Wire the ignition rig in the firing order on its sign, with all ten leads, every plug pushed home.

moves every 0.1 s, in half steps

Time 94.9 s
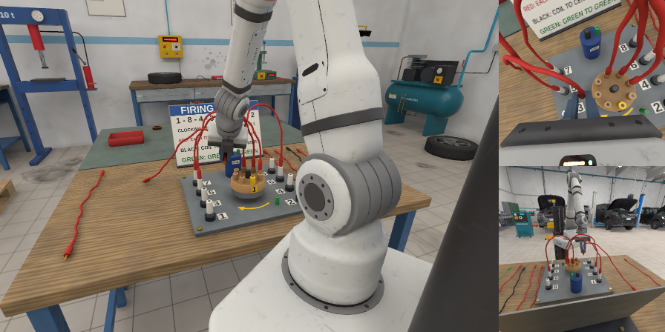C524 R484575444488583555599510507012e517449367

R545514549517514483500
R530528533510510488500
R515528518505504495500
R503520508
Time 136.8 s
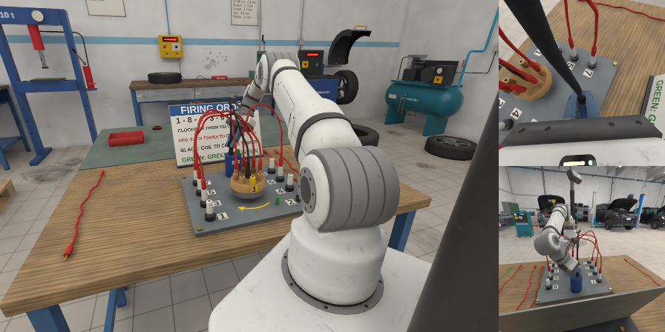C524 R483581487459578452424500564016e521509427

hold
hold
R503492504
R508478513
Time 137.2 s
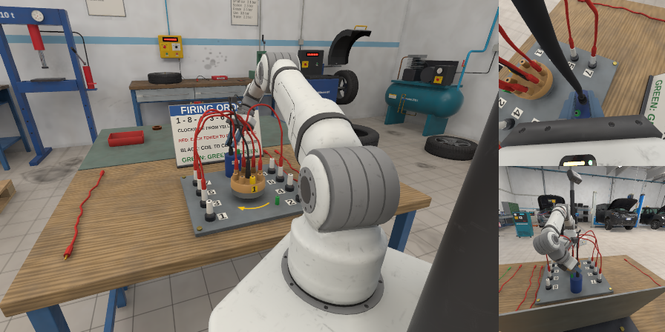C524 R484579488460578452424500564022e521509427

R518468523499504496500
R528466534498512490500
R531476537497522484500
R530494535497528482500
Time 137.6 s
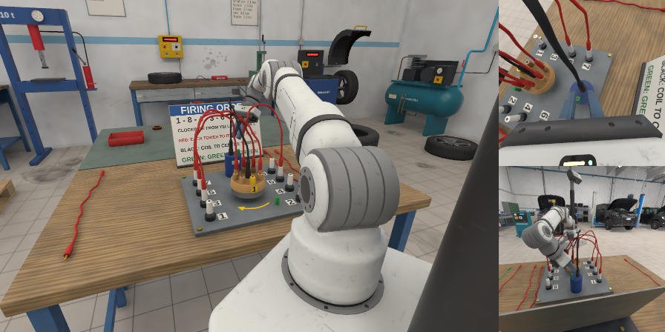C524 R489574495461581456432507573022e523514429

R530506531497530480500
R529514526496530478500
R530516523498532478500
R532518519499532480500
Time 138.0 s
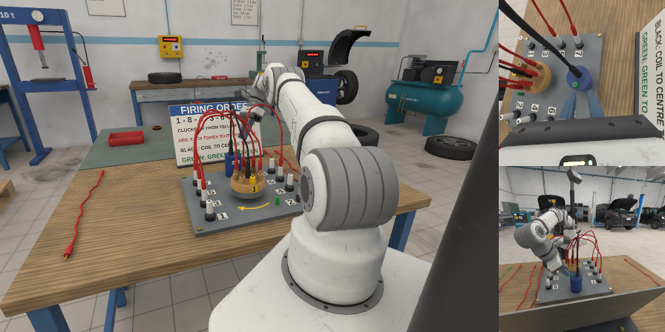C524 R496577500464586462452518586022e525518430

R535518516497530480500
R539518512494530479500
R543520505492530477500
R548518498492528477500
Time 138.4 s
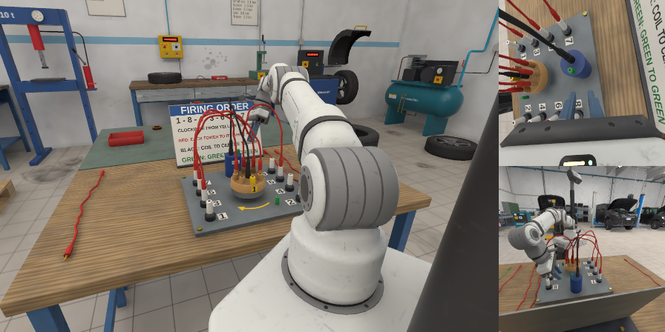C524 R504581502470589466476528593022e528518430

R553518491490526475500
R558516484488526476500
R561516475488524476500
R564514471487524474500
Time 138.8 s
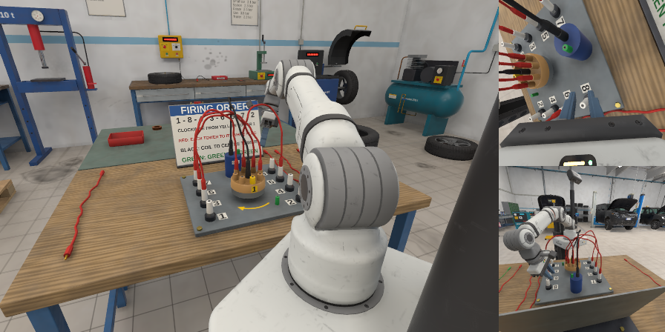C524 R517584498479590462499538592022e532514429

R564514469487524474500
R562514471488524476500
R560514472488526476500
R560512474488526476500
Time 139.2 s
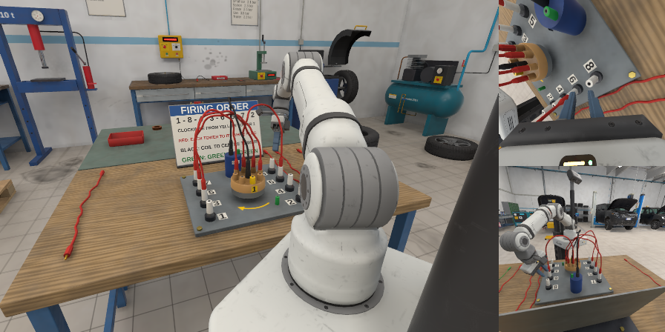C524 R530588492488590457525544586022e536509428

R559514476490526475500
R557516476490526475500
R554520473492528475500
R554522471494528475500
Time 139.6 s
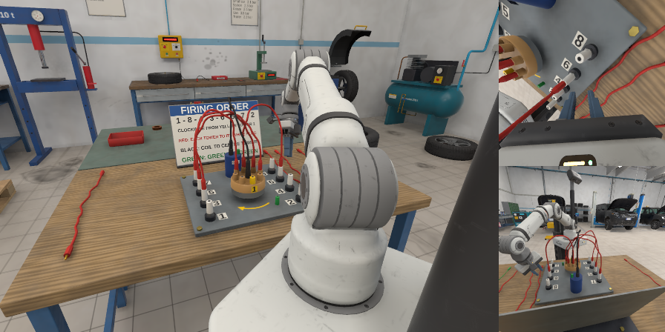C524 R542592486495588453549543576022e540508427

R553524465494526475500
R554528458494526475500
R551532453493526473500
R546532446493526473500
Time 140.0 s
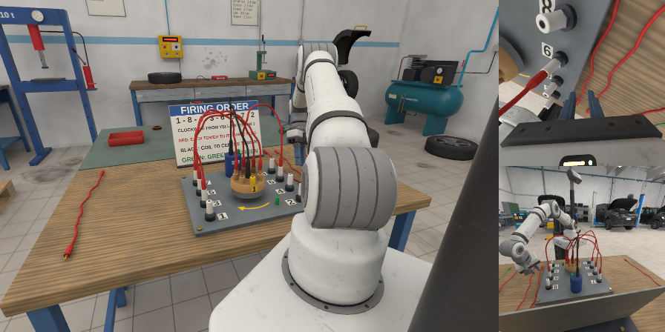C524 R553598477502586449570535562022e544504426

R541528440493524473500
R537522441492524475500
R529514444490524475500
R524508447487526474500
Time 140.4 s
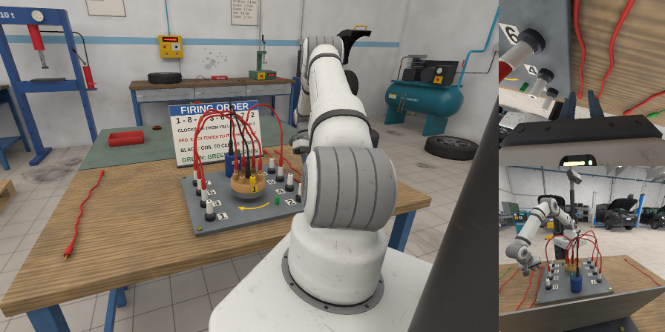C524 R560602465508581442586524545022e546500424

R520500452487526474500
R515494459486524476500
R512492463486524476500
R508492466486524476500
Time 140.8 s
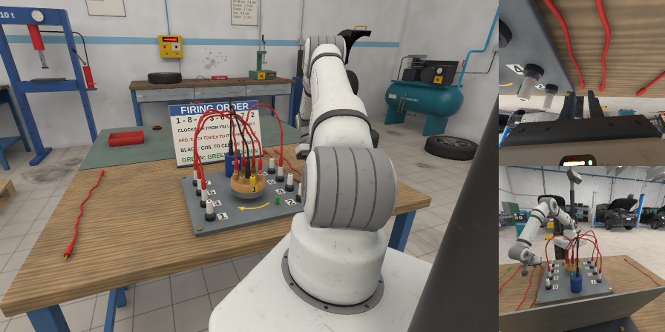C524 R563601456510573433596510526022e547500424

R507494468486522478500
R506498475489516482500
R505504481492510487500
R502506488
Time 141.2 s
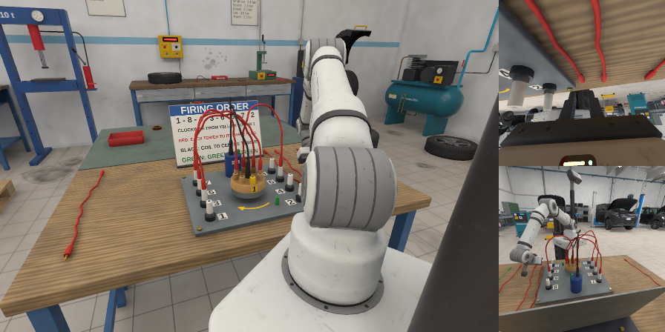C524 R565601451511567427599500515022e548502424

R501506492
R501502496500500500500
R500500500
hold
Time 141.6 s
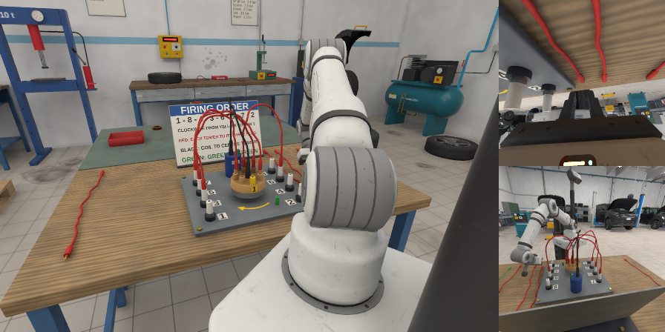C524 R565602451511567427599500515022e548502424

hold
hold
R501526484500492500500
R503550469500484500500
R505552467
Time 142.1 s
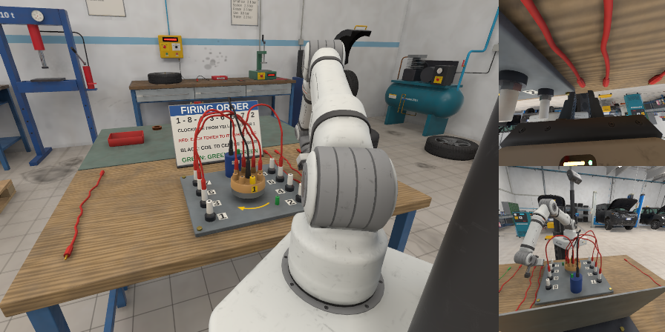C524 R565607447515567427598500521022e547503425

R506538475502496500500
R505526483
R502518489
hold
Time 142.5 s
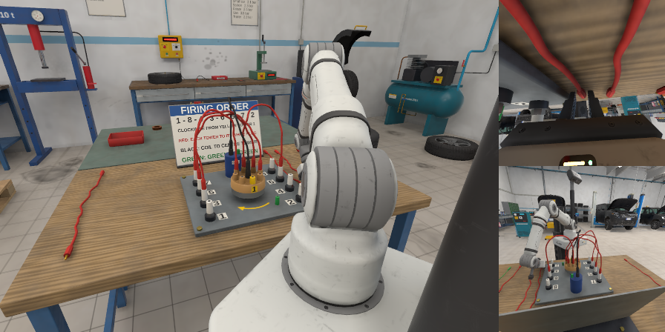C524 R566614443517567428597500522022e548504425

R502502498
R502500498500500500478
hold
hold
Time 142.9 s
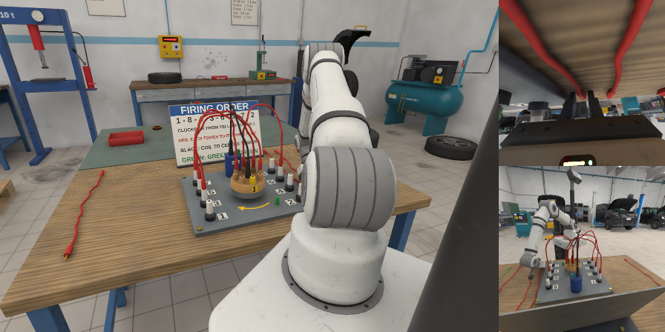C524 R566614443516567428597500522017e548504425

hold
hold
hold
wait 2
R500484500
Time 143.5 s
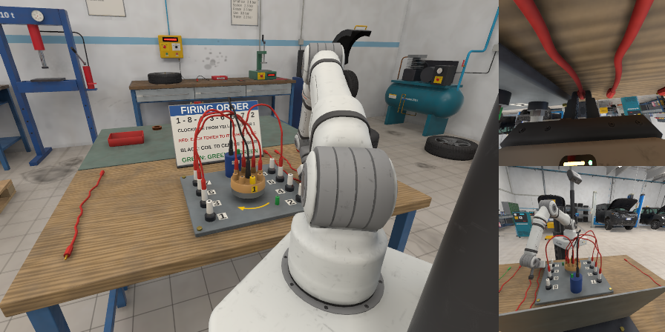C524 R566614443517567428597500522012e548504425

R502464502502500502500
R512442502507502503500
R525428502513504504500
R538422500523506506500
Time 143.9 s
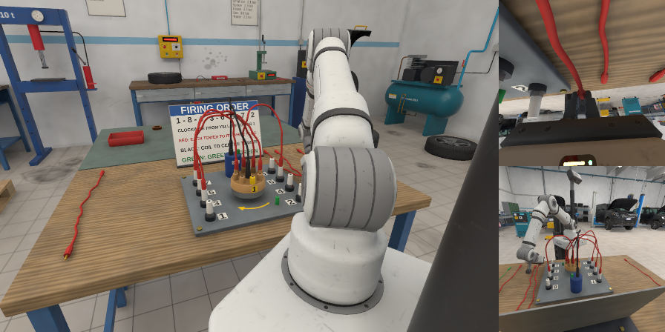C524 R568603443515571431598501521012e550494420

R548420498530508509500
R554424497534508508500
R552428497534508506500
R546428498536508506500
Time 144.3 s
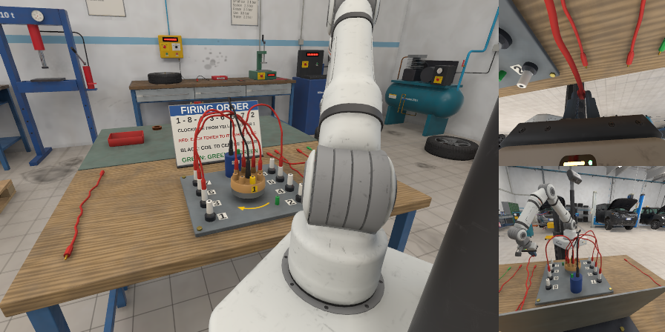C524 R579587443507586449599502516012e556475406

R540426499536508506500
R533426501536508506500
R521428503536508506500
R502434502536506508500
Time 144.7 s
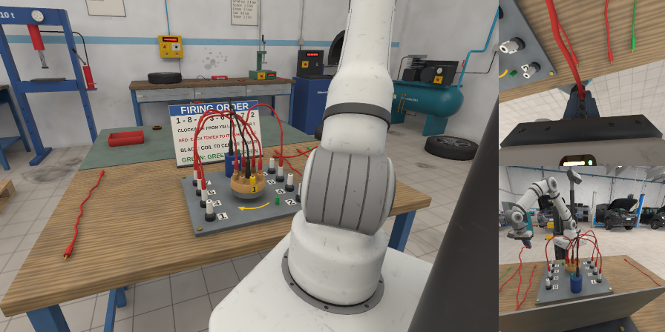C524 R586571443500596474599503510012e558461388

R486444498536506508500
R461456495536506508500
R438470490534506508500
R415482488532504509500
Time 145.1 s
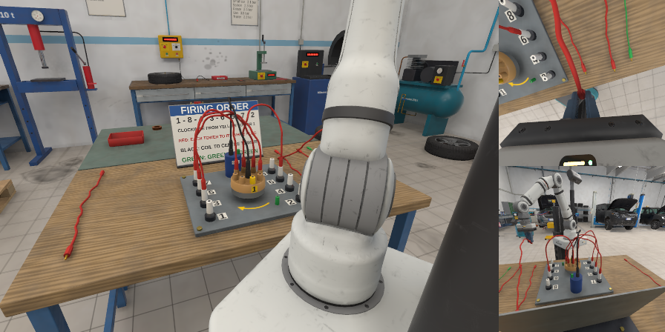C524 R579562442494600500600506507012e552451372

R401494488528504509500
R394500487524502510500
R392504486520500509500
R392506486518500509500
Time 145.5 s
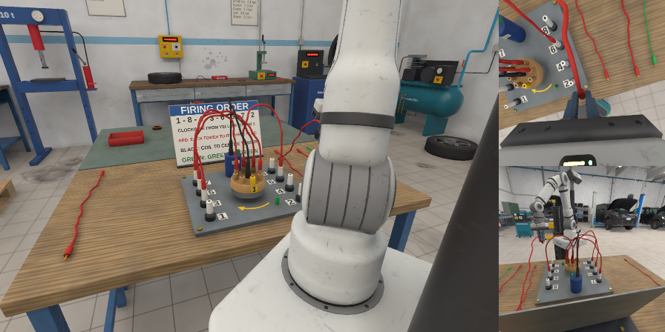C524 R557561439488598518599511507012e544445360

R392510486515500508500
R392512486515500508500
R392512486515500508500
R394514487517500505500
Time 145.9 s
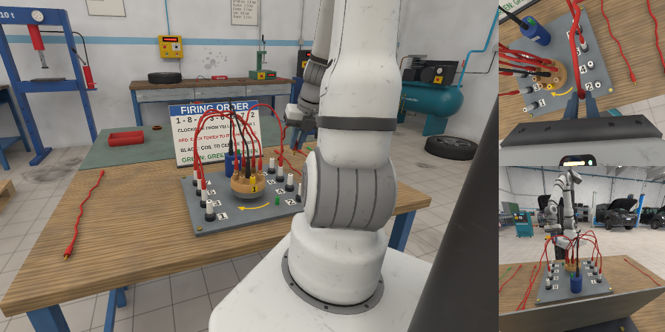C524 R534564436484594530599514508012e538443353

R395516491519502505500
R395518502521504503500
R398518509522506498500
R416516516522506496500
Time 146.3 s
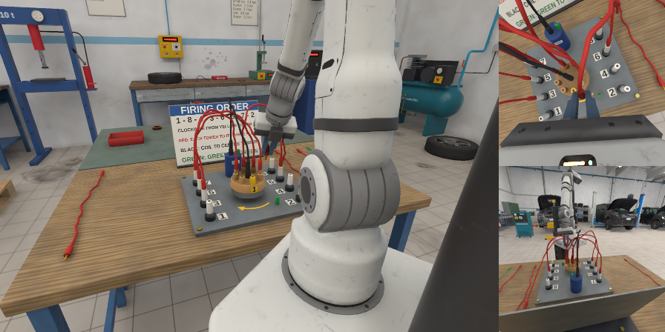C524 R513568436485589544599514507012e532443353

R436512517520504497500
R448508517517506495500
R446512519519506491500
R439522523524508486500
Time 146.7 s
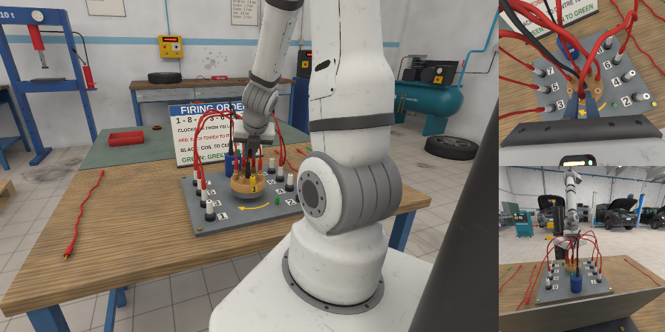C524 R501571440491582556600508504012e525445359

R437530525526510487500
R452536518521508490500
R476538512511504496500
R493528507
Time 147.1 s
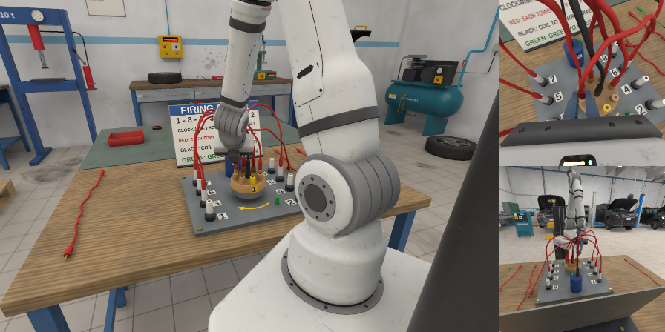C524 R491578444500574568600501499012e513451370

R499516504502500500500
hold
hold
hold
hold
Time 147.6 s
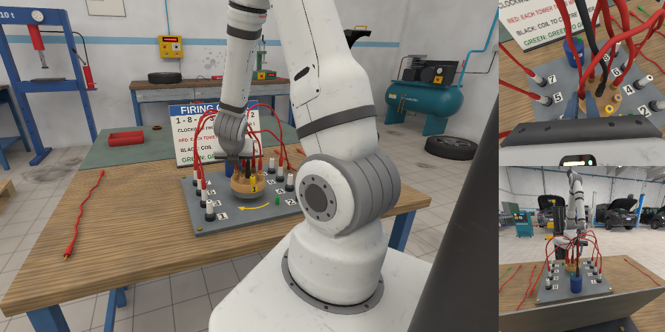C524 R490580444500573568600500499012e511453372

hold
R500508500498498500500
R502516502
R502522502
R500522500
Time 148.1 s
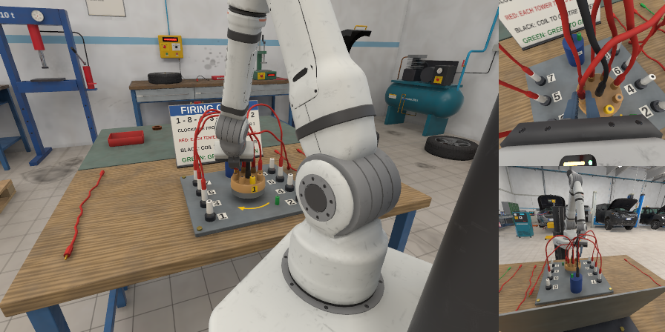C524 R491583444499574568600501500012e510454374

R498514498
hold
hold
hold
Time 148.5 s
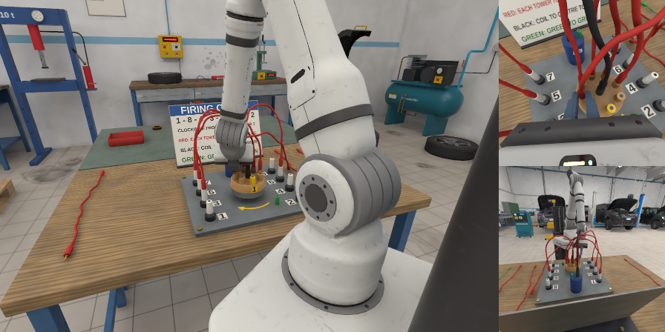C524 R490585444499573568600501500012e509455376

R500510500
R500518500
R500524502496500499500
R500528502494500499500
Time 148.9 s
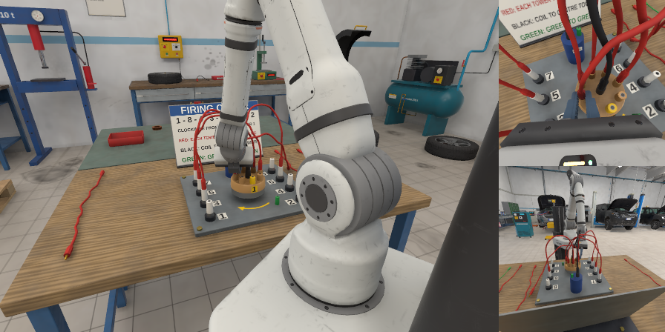C524 R491587444500573568600501500013e508456378

R500524500
R500522500498500498500
R500510500
R500500500
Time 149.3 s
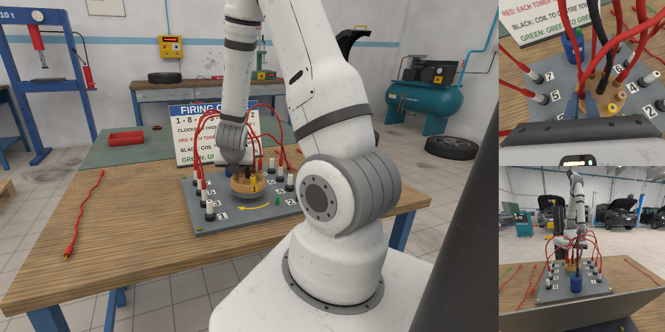C524 R490587444500573568600500500012e507457378

R500498500
R500496500
hold
hold
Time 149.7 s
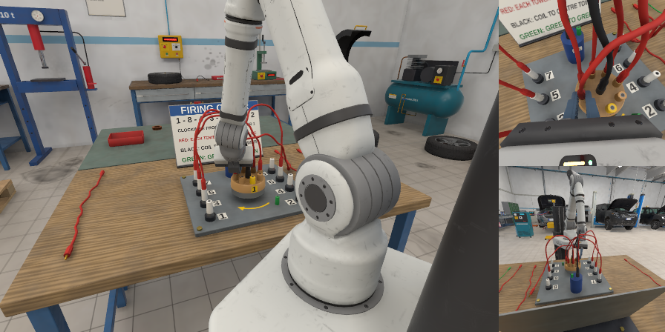C524 R490587444500574567600500500012e508456377

hold
R500496500500500500510
R500496500500500500509
hold
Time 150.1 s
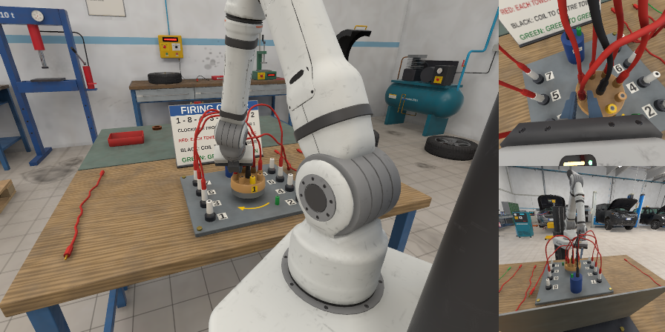C524 R490586444500574567600500500022e508456377

hold
R501494494
R501480484
R502466475500494498500
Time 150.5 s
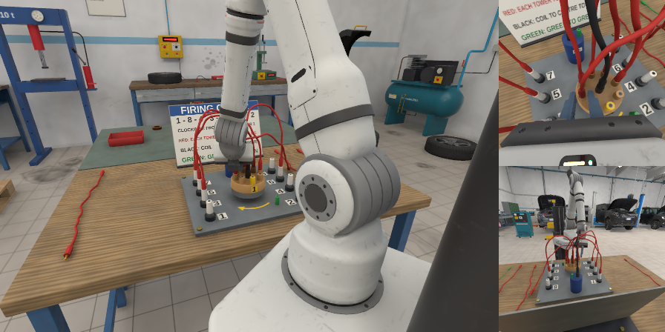C524 R490583442500574567600500500021e509454374

R501462471497484494500
R502472475493474493500
R503486483492468489500
R506498489492466487500
